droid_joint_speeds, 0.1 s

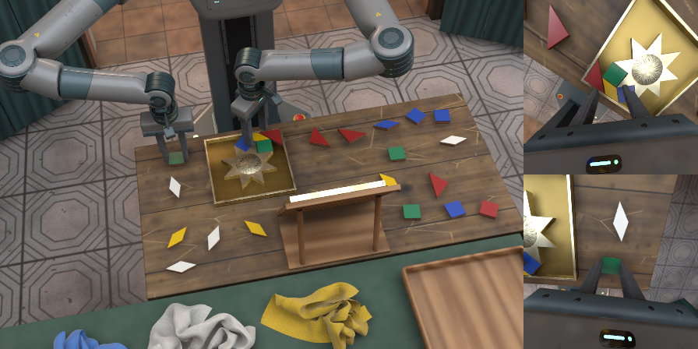R joints 83 54 -100 131 -104 81 -96, 443 -249 23, 0 0 -100, -8 -100 0, 40. L joints 84 13 -100 120 -100 83 -27, 422 -25 31, 0 0 -100, 70 -71 0, 57. Torso joints 669. Base. Camera 1609 -151 1471, -59 7 -81, 18 98 -5

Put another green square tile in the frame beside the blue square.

[0.22, -0.35, 0.18, 0.06, 0.33, 0.21, 0.27, 0.71, 0.16, 0.52, 0.06, 0.33, 0.07, -0.05, -0.67, 0.56, -0.001, -0.001, -0.001, 0.01]
